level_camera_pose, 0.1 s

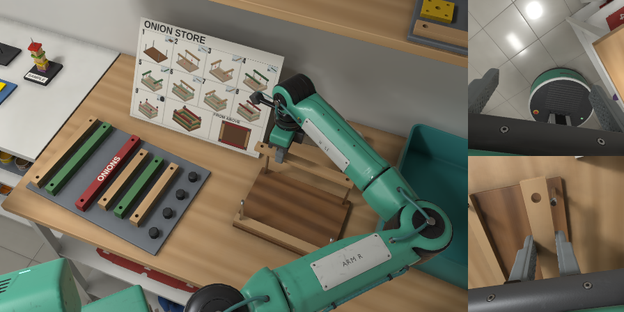R 141 911 660, -2 100 -4, 43 5 90, 23. L -701 849 521, 0 100 0, 91 0 40, 110. Base. Camera 1060, 2 81 58, 100 -2 0
R535728415498600496543505590023 L325712380500600500591500540110 B500500500

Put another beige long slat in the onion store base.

R539728416498600496542505591000
